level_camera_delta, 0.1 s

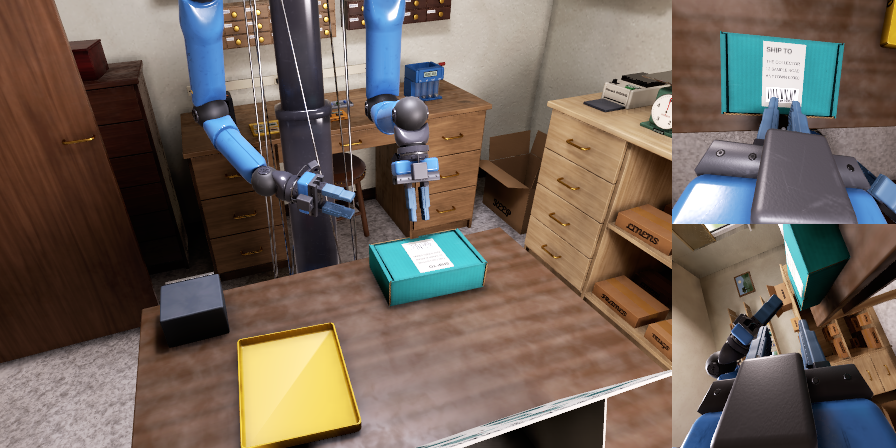R 2 544 930, 91 12 -41, -5 98 17, 41. L 158 541 867, 6 88 -47, -99 0 -12, 18. Base. Camera 1536, -3 54 84, 100 5 0

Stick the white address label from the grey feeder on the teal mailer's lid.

R497500504500500500510 L497470524500500500532
